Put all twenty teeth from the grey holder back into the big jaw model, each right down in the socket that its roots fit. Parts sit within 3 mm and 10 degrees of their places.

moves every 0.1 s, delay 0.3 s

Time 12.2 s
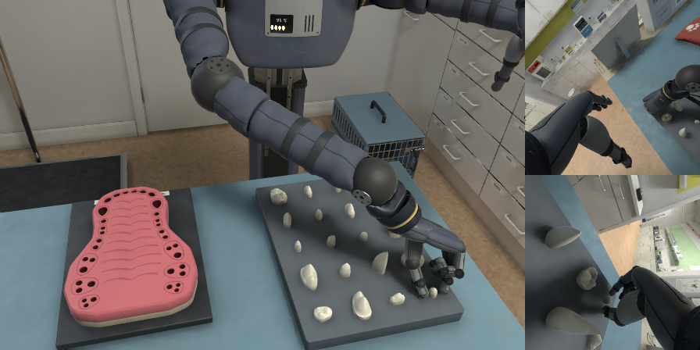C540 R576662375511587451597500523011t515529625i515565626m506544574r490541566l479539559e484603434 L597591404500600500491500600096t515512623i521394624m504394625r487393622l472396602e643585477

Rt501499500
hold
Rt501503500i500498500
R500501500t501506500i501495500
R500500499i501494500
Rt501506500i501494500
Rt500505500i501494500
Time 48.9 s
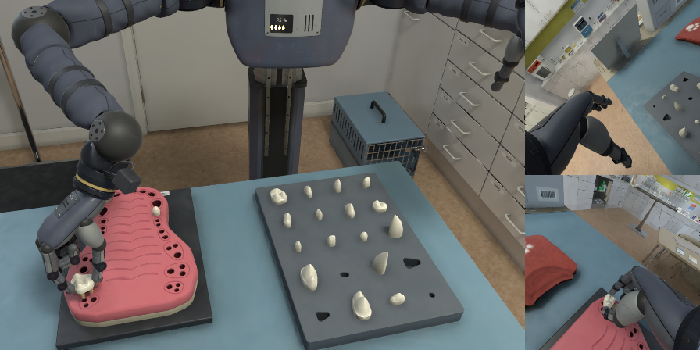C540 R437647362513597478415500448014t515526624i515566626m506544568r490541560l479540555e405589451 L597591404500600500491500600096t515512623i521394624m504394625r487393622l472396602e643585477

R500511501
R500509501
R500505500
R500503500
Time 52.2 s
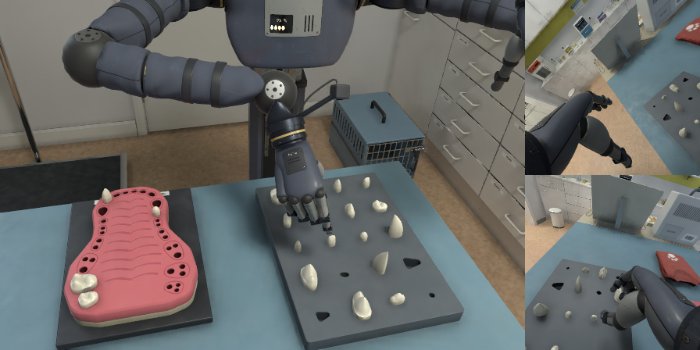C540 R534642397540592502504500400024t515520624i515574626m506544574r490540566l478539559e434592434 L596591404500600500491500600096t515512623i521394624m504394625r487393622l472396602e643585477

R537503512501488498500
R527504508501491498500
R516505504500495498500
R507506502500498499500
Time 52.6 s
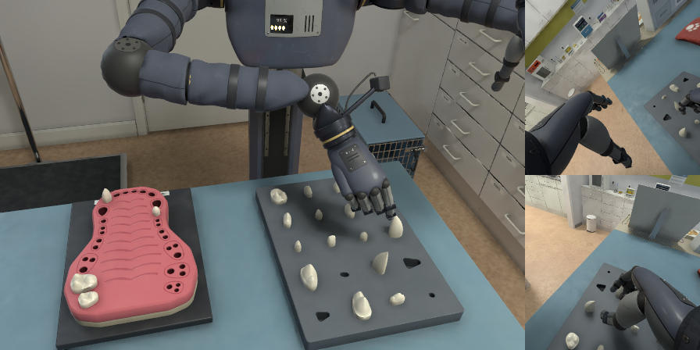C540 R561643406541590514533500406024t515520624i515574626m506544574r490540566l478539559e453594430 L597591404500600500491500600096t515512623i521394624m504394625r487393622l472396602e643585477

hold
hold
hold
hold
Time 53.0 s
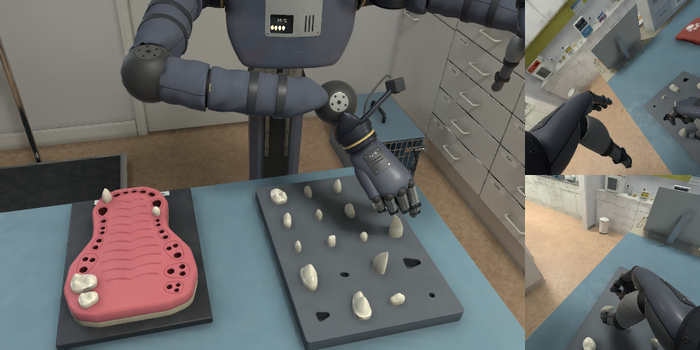C540 R567645408542589518539500408024t515520624i515574626m506544574r490540566l478539559e456596430 L597591404500600500491500600096t515512623i521394624m504394625r487393622l472396602e643585477

R500506500t500504500i500495500
R500513500i500495499r500500499
R499520500t500508499i500491498m500500497r500500497l500501498e500510502
R499524500t500501500i500498500m500500501r499500500l500500501e501511502
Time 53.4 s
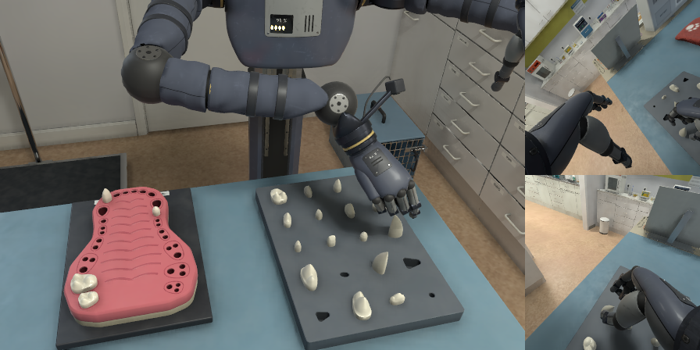C540 R567645408542589518539500408024t515520624i515574626m506544574r490540566l478539559e456596430 L597591404500600500491500600096t515512623i521394624m504394625r487393622l472396602e643585477

R500523501t500503499i500496499m500500499r500501500l501500500
R500519500t499499500i499503500m500500502r500500502l501500501
R500513500i499502500r500500501
R500509500t500498501
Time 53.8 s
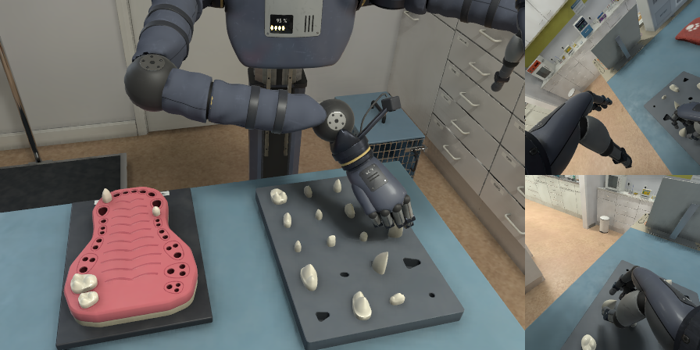C540 R567655408542589518539500408015t515525624i516567625m506543573r490540565l478539559e457600430 L597591404500600500491500600096t515512623i521394624m504394625r487393622l472396602e643585477

R500505500
R500502500
R500501500
hold
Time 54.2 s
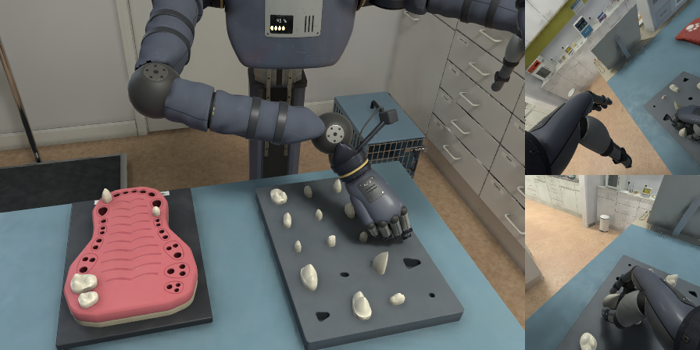C540 R567660408542589518539500408017t515524625i515569625m506543575r490540566l479539559e457605431 L597591404500600500491500600096t515512623i521394624m504394625r487393622l472396602e643585477

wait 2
Rt500507500i500496501
hold
R500499500t500506500i501495500
Rt500506500i501492500
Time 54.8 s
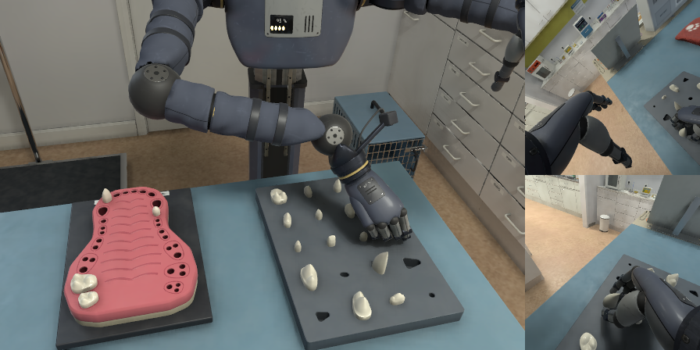C540 R567661408542589518539500408017t515524625i515569625m506543575r490540566l479539559e457605431 L597591404500600500491500600096t515512623i521394624m504394625r487393622l472396602e643585477

Rt500503500
Rt500502499i500497499
Rt500507497i500494497m500500498r500500499l500500499
Rt501510497i501493497m500500497r500500497l500500497
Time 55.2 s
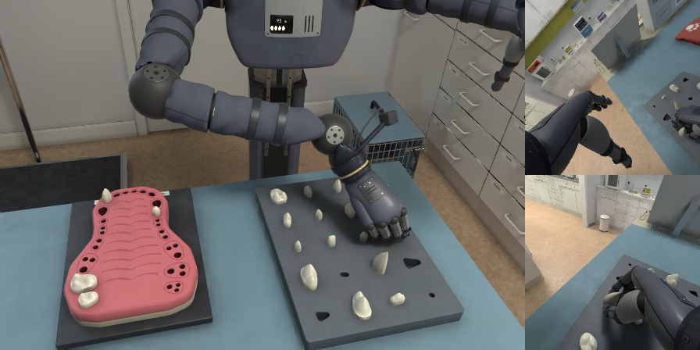C540 R567660408542589518539500408008t515531625i516563626m506543575r490540566l479539559e457605431 L597591404500600500491500600096t515512623i521394624m504394625r487393622l472396602e643585477

R500499500m500500497
R500497500m500500497r500500497l500500497
R500492500m500500497r500500497
R499488500i501492498m500500497r500500497l501501498
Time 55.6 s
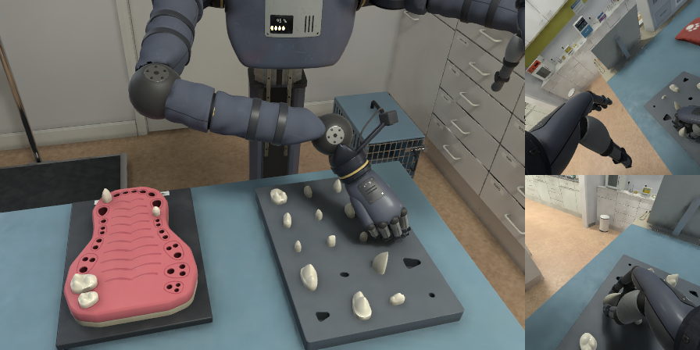C540 R567660408542589518539500408007t515531624i515562625m506544572r490540564l479539557e457605431 L597591404500600500491500600096t515512623i521394624m504394625r487393622l472396602e643585477

R499484500
R499481501m500500497r500501498l500501498e497485497
R493476501500497500500
R484472501500494500500m500500497r500501498l500501498
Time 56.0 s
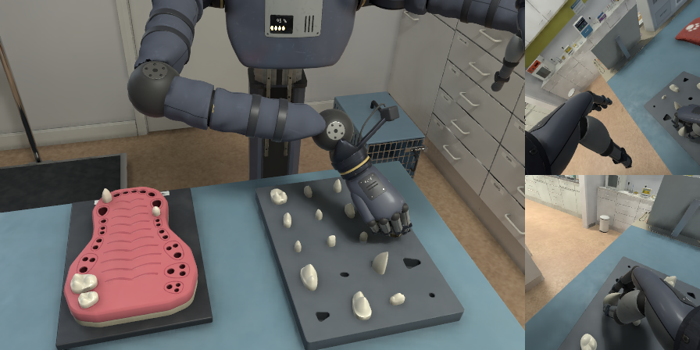C540 R567657408542589518539500408007t515532624i516562625m507544569r490540561l479540555e457603431 L597591404500600500491500600096t515512623i521394624m504394625r487393622l472396602e643585477

R467472503500488500500
R451476504500482500500
R443483505500479500500m500501499r499501499
R440490505501477500500
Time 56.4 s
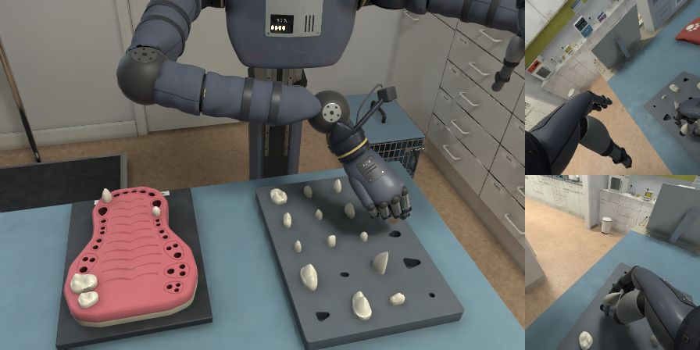C540 R564647409541589519543500410007t515532624i515562626m507544566r490541559l479541553e453596430 L597591404500600500491500600096t515512623i521394624m504394625r487393622l472396602e643585477

R439496505501477500500
R440498505500477500500
R440500506501476500500
R439501506501476500500e470509522
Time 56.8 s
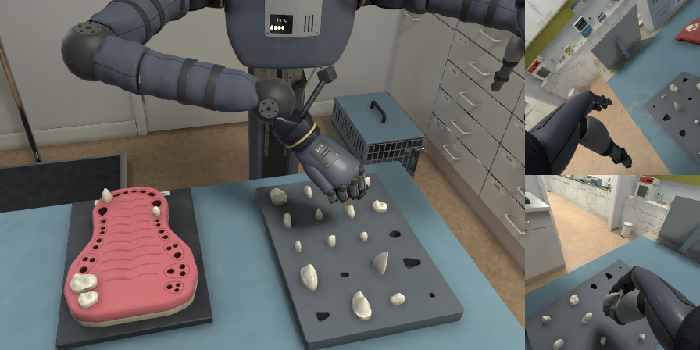C540 R536639411532589532571500429007t515532624i515562626m507545564r490542557l479542552e424588437 L596591404500600500491500600096t515512623i521394624m504394625r487393622l472396602e643585477

R439501505501477500500
R439501506501477500500
R439501506501476500500
R439501506501476500500e488499511
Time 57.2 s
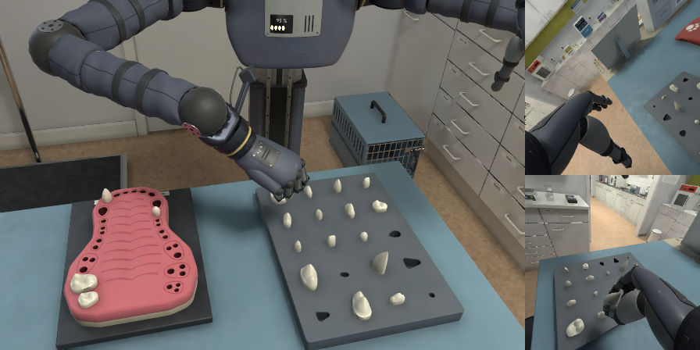C540 R512639413521589540589500454007t515532624i515562626m507545564r490542557l479542552e413592445 L597591404500600500491500600096t515512623i521394624m504394625r487393622l472396602e643585477

R440501506501477501500
R442501506501478501500
R447502505501480500500
R454503505501482501500
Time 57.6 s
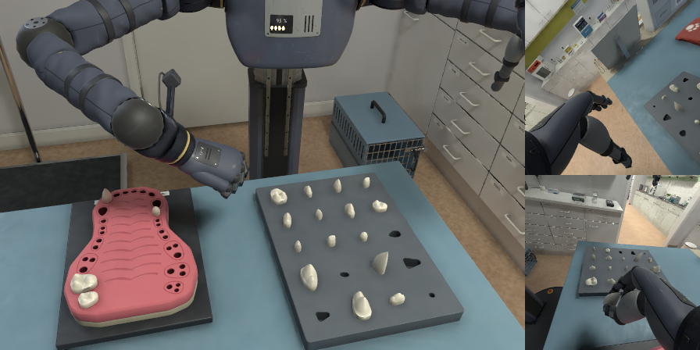C540 R482639415505589545600499491007t515532624i515562626m507545564r490542557l479542552e404593453 L597591404500600500491500600096t515512623i521394624m504394625r487393622l472396602e643586477

R464504504501486501500
R474505503501489501500e499496501
R485507502e500498500
R495508501500498501500
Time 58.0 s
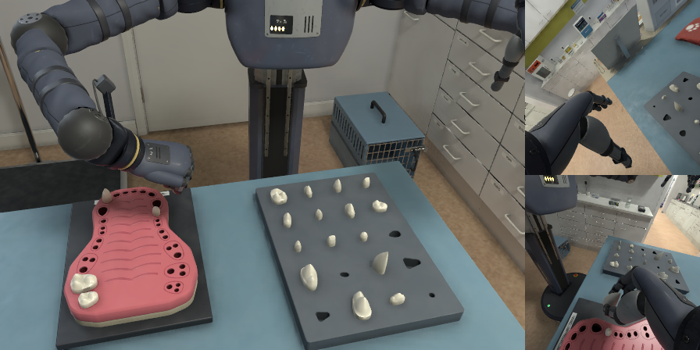C540 R459640417492589544598499519007t515532624i515562626m507545564r490542557l479542552e401593455 L596591404500600500491500600096t515512623i521394624m504394625r487393622l472396602e643586477

R499506500
R500503500
R500501500
hold
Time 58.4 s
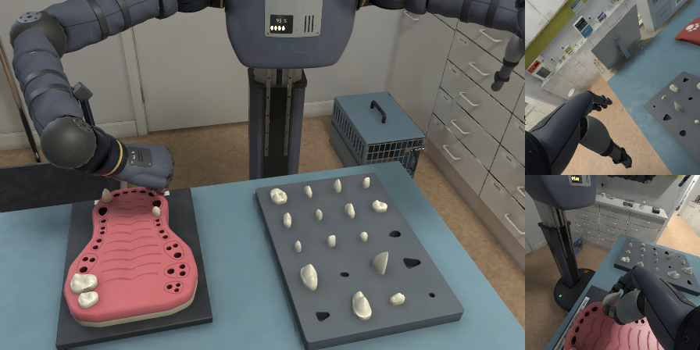C540 R454643418488589544596500526007t515532624i515562626m507545564r490542557l479542552e401593455 L596591404500600500491500600096t515512623i521394624m504394625r487393622l472396602e643585477

hold
R500504500500500499500
R499508500
R499512500
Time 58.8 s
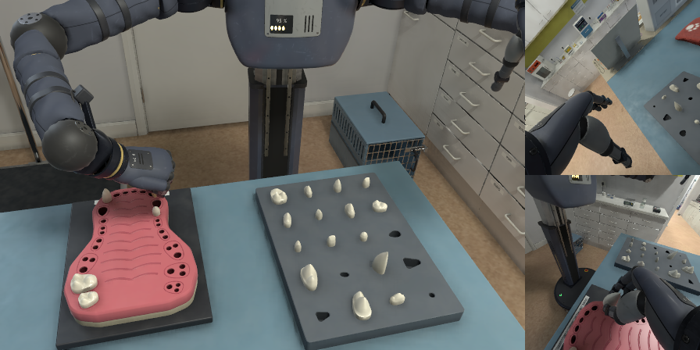C540 R454643418488589544596500526007t515532624i515562626m507545564r490542557l479542552e401593455 L597591404500600500491500600096t515512623i521394624m504394625r487393622l472396602e643585477

R500515500499500499500
R500515500
R500512500
R500510500
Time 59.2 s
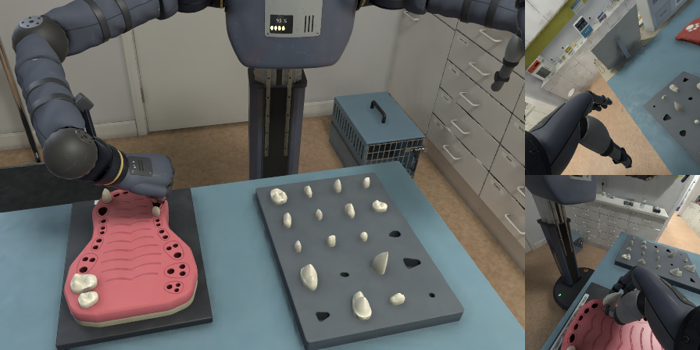C540 R454648418489589544596499526007t515532624i515562626m507545564r490542557l479542552e402596456 L597591404500600500491500600096t515512623i521394624m504394625r487393622l472396602e643585477

R500508500
R500505500
R500503500
Rt499508498r500501500
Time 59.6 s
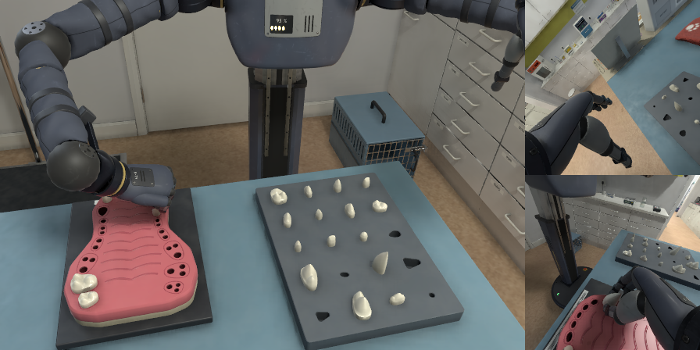C540 R454653417489589544596499526007t515532624i515563626m507545564r490542557l479542552e402598455 L597591404500600500491500600096t515512623i521394624m504394625r487393622l472396602e643585477

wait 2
R499501500t500504499i501496499
R499500500t501500500i500500501r500499500
R500499500t500498500i500501500
R500498500t500497500i500502500
R500494500t500496500i500503499
R500490500t500494500i500507500m500500502r500500502l500499501
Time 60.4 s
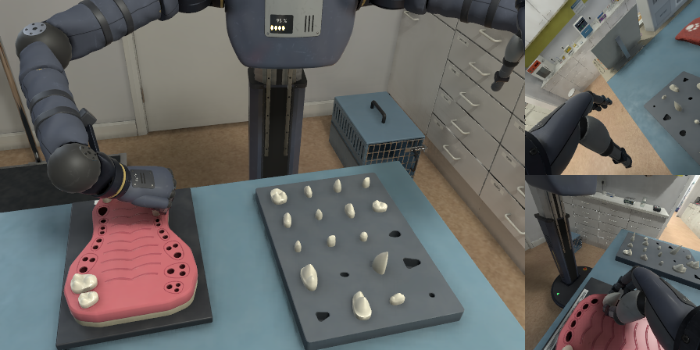C540 R454653417489589543596499526009t516531625i516564626m507545564r490542558l479542552e402598455 L597591404500600500491500600096t515512623i521394624m504394625r487393622l472396602e643585477

R500486501i499505500m500499505r500498503l500498503
R501482501t499497500m500500506r500499506l500499502
R505476500m499500506l501498503e499489499
R512473500499500500500m500499504l501498503e500486497
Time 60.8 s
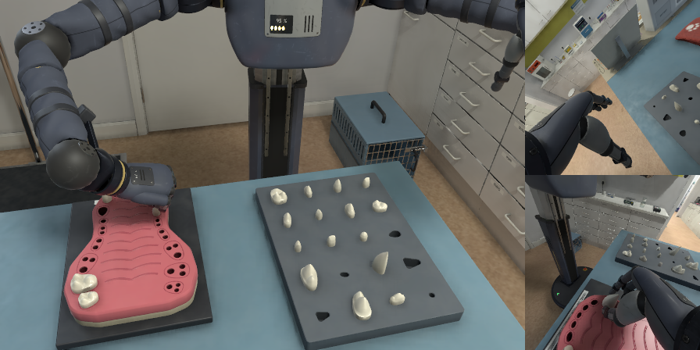C540 R454651417489590543596499526015t516527625i516567626m507545565r490541558l478541552e402597456 L597591404500600500491500600096t515512623i521394624m504394625r487393622l472396602e643585477

R532480502496500499500m500499503r500500502
R551490503493500498500m500500502r500500502l500500502
R560496503492500498500
R563500503491500498500
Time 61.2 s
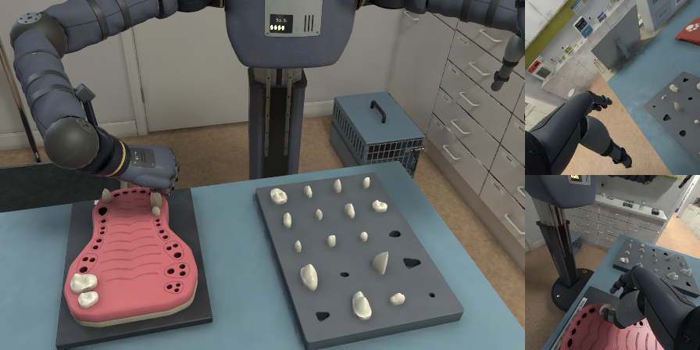C540 R458640418490590542597499526019t515524625i515570626m506543572r490540564l479538557e402592455 L596591404500600500491500600096t515512623i521394624m504394625r487393622l472396602e643586477

R563500503491500498500l500501501e521500481
R563500504491501497500e524499480
R563500504491501497500l500500501e527501480
R563500504491501497500e531500479
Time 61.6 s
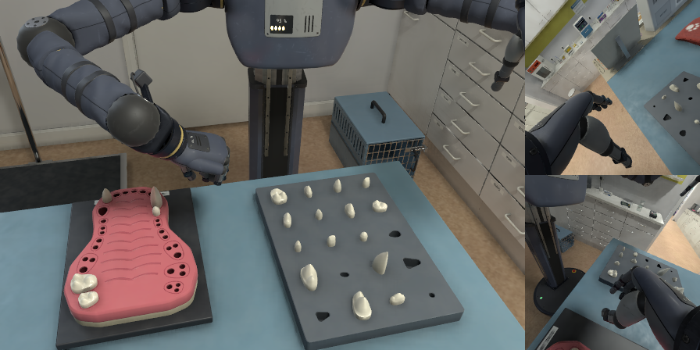C540 R481639419492595532596500527019t515524625i515570626m506544574r490540566l479538558e408593449 L597591404500600500491500600096t515512623i521394624m504394625r487393622l472396602e643585477

R563500503491501498500
R563500503490500498500
R563500503490500497500
R561502503491501497500e542496484
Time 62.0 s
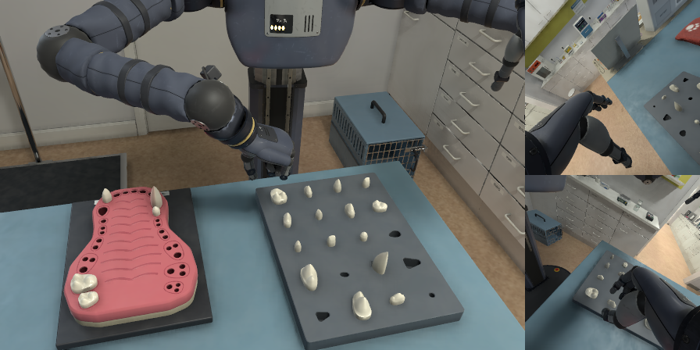C540 R509639421495598519597500526019t515523625i515570626m506544574r490540566l478539559e420593440 L596591404500600500491500600096t515512623i521394624m504394625r487393622l472396602e643585477

R550512503493501498500
R536522502494500498500
R520527500
R507526499498501499500
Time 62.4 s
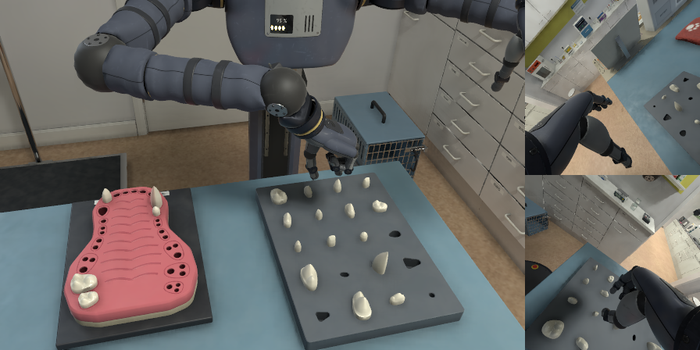C540 R540639422499600504597500526019t515524625i515570626m506544574r490540566l478539559e443592431 L597591404500600500491500600096t515512623i521394624m504394625r487393622l472396602e643585477

R501520499
R500512500
R500506501
hold
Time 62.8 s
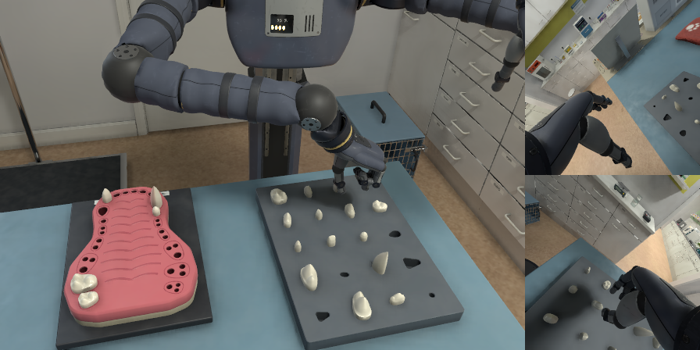C540 R547649422500600500597500526019t515524625i515570626m506544574r490540566l478539559e448597431 L597591404500600500491500600096t515512623i521394624m504394625r487393622l472396602e643585477

R500500500
hold
R500500500t500504500i500496500
R500504500t501505499i501494499
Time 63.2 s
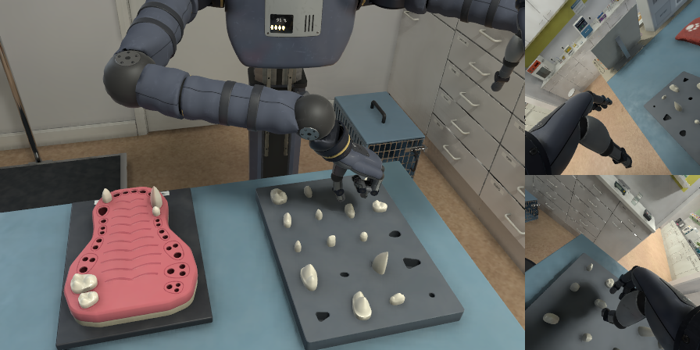C540 R548653422500600500597500525019t515523625i515570626m506544574r490540566l478539559e448599431 L597591404500600500491500600096t515512623i521394624m504394625r487393622l472396602e643585477

R500509500t500503500i500497500
R500514500i500499500
R500517500e501505501
R500515500
R500511500500501500500
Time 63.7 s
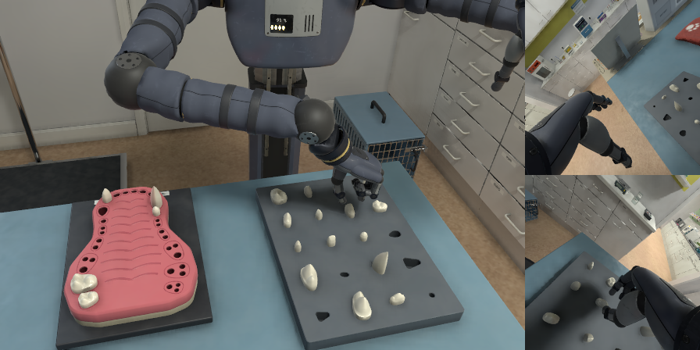C540 R548656422500600500597500525013t515527624i515567626m506544574r490540566l478539559e448601432 L597591404500600500491500600096t515512623i521394624m504394625r487393622l472396602e643585477

R500508501
hold
R500501500
hold
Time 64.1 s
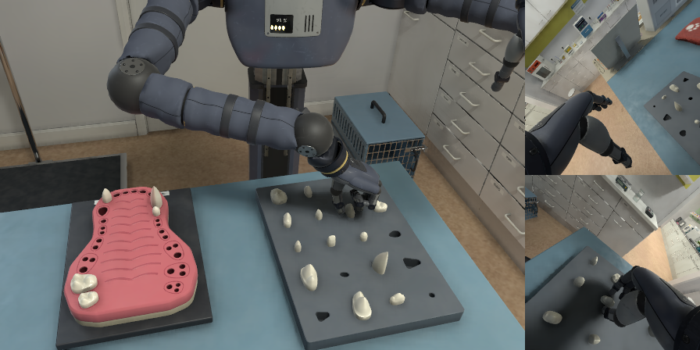C540 R548662423500600500597500525013t515527625i515566626m506544574r490540566l478539559e449603432 L597591404500600500491500600096t515512623i521394624m504394625r487393622l472396602e643585477

hold
Rt500505500i500495500
R499500500
Rt500505500i500494500
Rt500505500i501494500
Rt500505500i501494500
Rt500501499
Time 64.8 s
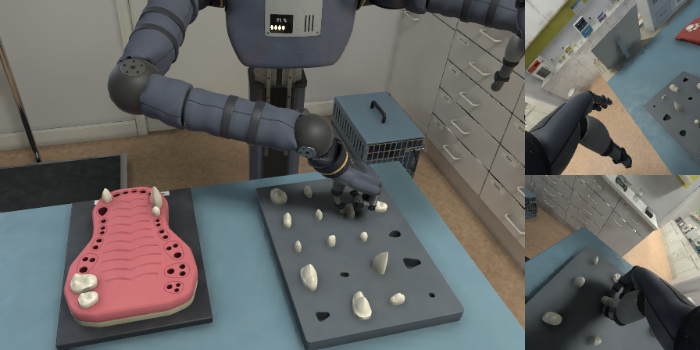C540 R548662423500600500597500525007t515531625i515562626m506544574r490540566l478539559e449603432 L597591404500600500491500600096t515512623i521394624m504394625r487393622l472396602e643585477

Rt500505498i501493498m500500499r500500499
Rt500508497i501491496m500500497r500500497l501501498
R500499500t501509498i501492497
R500497500t501510498m500500497r500500497l501501497
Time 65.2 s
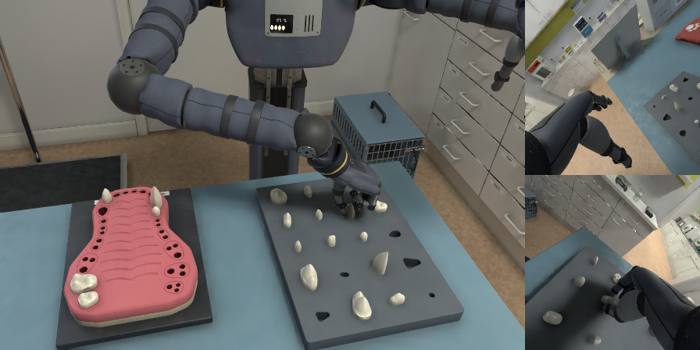C540 R548662423500600500597500524004t515533625i516559627m506544574r490540566l478539559e449603432 L597591404500600500491500600096t515512623i521394624m504394625r487393622l472396602e643585477

R500493500t501509498i501492498m500500497r500500497
R500488500m500500497l500500498
R500484500m500500497r500500497l500500498
R498480500
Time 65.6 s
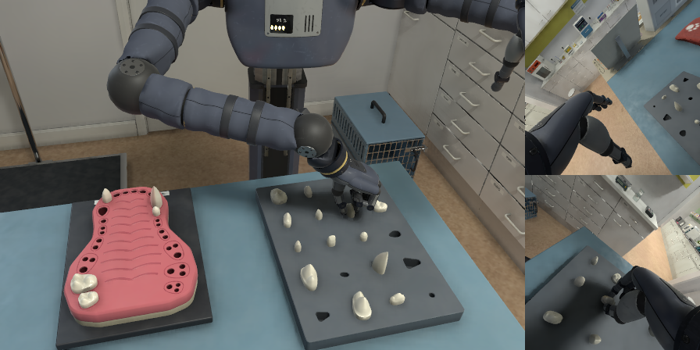C540 R548661422500600500597500524003t515534625i516559626m506544571r490540563l479540557e449603432 L597591404500600500491500600096t515512623i521394624m504394625r487393622l472396602e643585477

R491476498m500500497r500501498l500501498
R481474495500501500500
R463477491500504500500e467484506
R448482488500505500500m500500499r500501499l500501499
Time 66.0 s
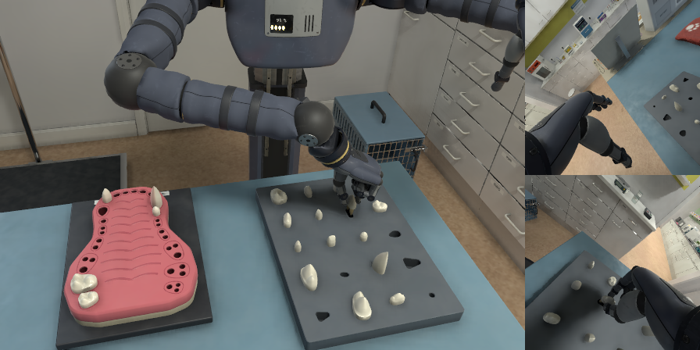C540 R547653422500600500597500525003t515534625i516559626m506544567r490540559l479540554e446598431 L597591404500600500491500600096t515512623i521394624m504394625r487393622l472396602e643585477

R440488486500505500500
R438494485501505500500
R439498485501505500500e456497525
R440500485500505501500e460495526
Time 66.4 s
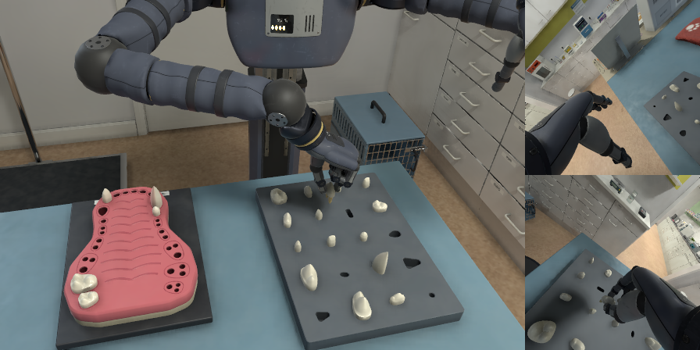C540 R532645418500600499598500520003t515534625i516559626m507544565r490541558l478541553e433594434 L597591404500600500491500600096t515512623i521394624m504394625r487393622l472396602e643585477

R439500485500506501500e463497528
R438500485501506500500e468499528
R438500484501505500500e472497527
R439500484500505501500
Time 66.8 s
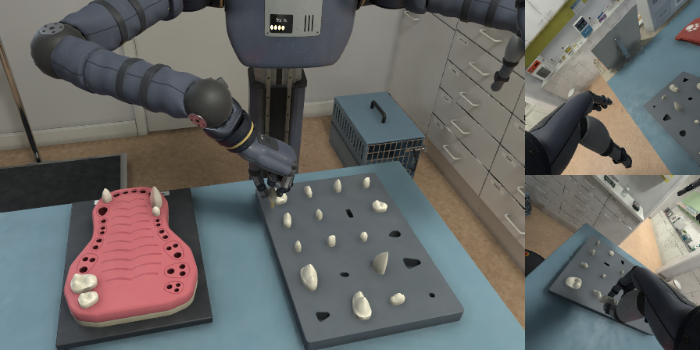C540 R502643410500600499599500511003t515534625i516559626m507544565r490542558l478542552e409592448 L597591404500600500491500600096t515512623i521394624m504394625r487393622l472396602e643586477

R439500485500506501500
R439500485500506501500
R439500485500505500500
R441501485500505500500e490496514
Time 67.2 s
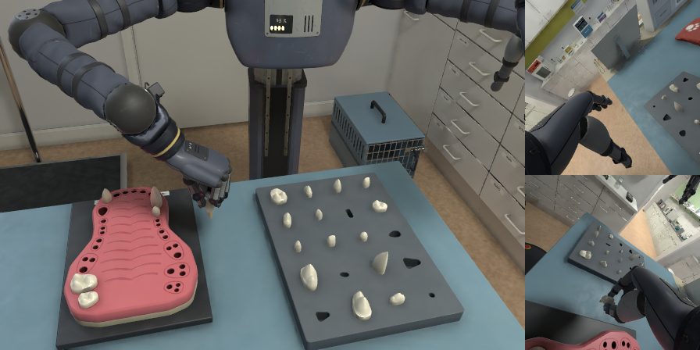C540 R474643403500600500600500502003t515534625i516559626m507544565r490542558l478542552e397592460 L596591404500600500491500600096t515512623i521394624m504394625r487393622l472396602e643585477

R446502486500505501500e494495508
R453502488500504501500
R464504491500503501500
R473504494500503501500
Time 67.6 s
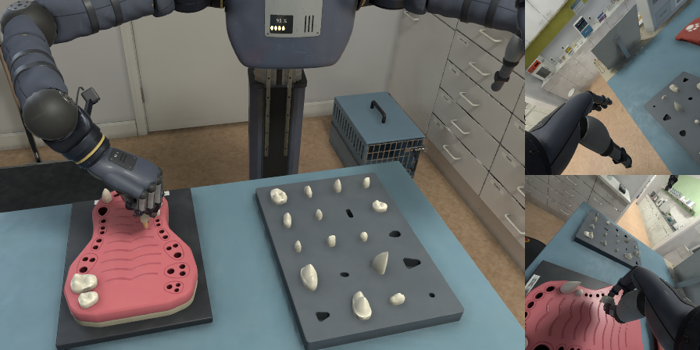C540 R451643397501600500600499495003t515534625i516559626m507544565r490542558l478542552e393591465 L596591404500600500491500600096t515512623i521394624m504394625r487393622l472396602e643586477

R485506497
R495508499
R500506499500500500500
hold
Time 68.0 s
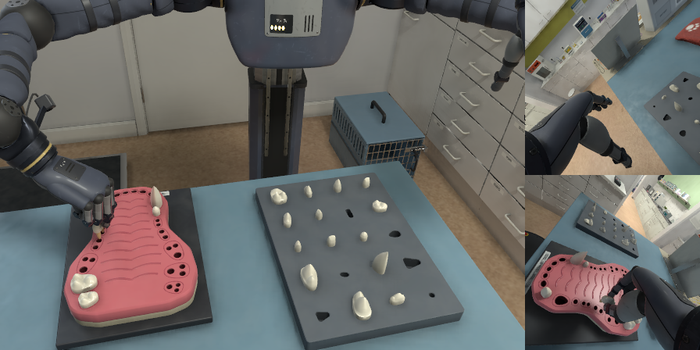C540 R433645392500600500599500489003t515534625i516559626m507544565r490542558l478542552e392591467 L596591404500600500491500600096t515512623i521394624m504394625r487393622l472396602e643585477

hold
hold
R500502500
R500504500
